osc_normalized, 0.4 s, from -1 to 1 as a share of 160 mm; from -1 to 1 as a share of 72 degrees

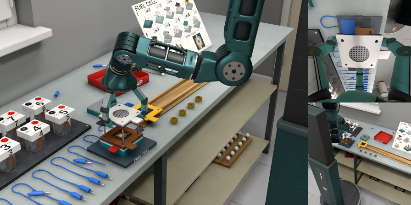R 385 122 117, 0 0 -100, -88 47 0, 94, tips 0 -60 153, 50 29 152, -43 25 152. Base. Camera -341 933 744, 53 -70 -48, -80 -60 0

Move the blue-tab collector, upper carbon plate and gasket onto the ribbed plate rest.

[0.044, -0.222, 0.042, 0.000, 0.000, -0.014, -0.08, 0.000, 0.000, 0.000, 0.000, 0.000, 0.000, 0.000, 0.000, 0.000, 0.000, 0.000, 0.000]
